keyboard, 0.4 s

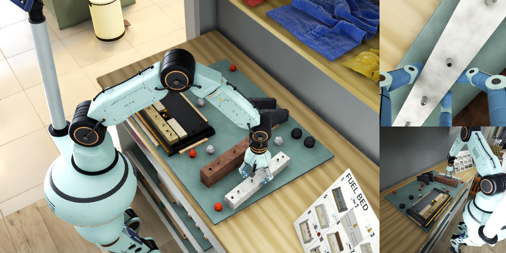R 179 1387 1077, 0 100 0, -66 0 75, 44, tips 0 -38 147, 19 18 143, -19 18 143. Base. Camera 1436, -3 72 69, 100 5 0

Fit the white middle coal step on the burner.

> r7 x17 thumb 0 2 -1 index 5 -4 2 middle -5 -4 2
